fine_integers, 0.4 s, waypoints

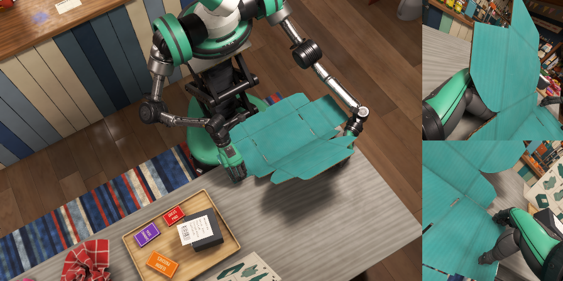R 510 -207 876, 1 1 -100, 100 2 1, 90, tips 15 -6 124, 21 99 125, 4 99 124, -12 99 122, -28 99 105. L 663 95 900, -21 -93 -31, -97 24 -6, 47, tips 15 -16 125, 21 -77 126, 4 -78 125, -12 -78 122, -27 -81 110. Base. Camera 1086 -487 2395, -43 15 -89, 49 87 -9
51012,-20714,87566,21999,22390,227,9015,1465,-623,12442,2097,9931,12545,404,9854,12405,-1249,9947,12196,-2801,9928,10506,66284,9481,90040,12015,-16102,9415,4666,1472,-1590,12456,2098,-7748,12561,399,-7764,12496,-1241,-7832,12165,-2730,-8063,10953,0,0,0

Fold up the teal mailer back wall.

50914,-20775,85911,22038,22461,5,8991,1477,-575,12455,2092,9914,12528,396,9947,12602,-1244,9926,12188,-2791,9922,10506,66327,9457,89925,12023,-16072,9393,4699,1491,-1604,12456,2096,-7765,12563,397,-7769,12492,-1243,-7815,12162,-2880,-7971,10854,-2,4,1
